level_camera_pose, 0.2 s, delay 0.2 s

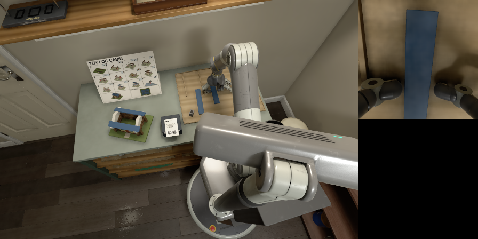R 161 1124 773, 0 100 0, 99 0 15, 42, tips 0 -34 158, 30 125 157, 0 31 160, -30 125 157. Base. Camera 1137, -7 89 45, 100 7 0
R540781443500600500599500515042t500500500i500500500m500500500r500500500 B500500500

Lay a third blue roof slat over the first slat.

R540781443500600500599500515014t500513500m500488500r500501500
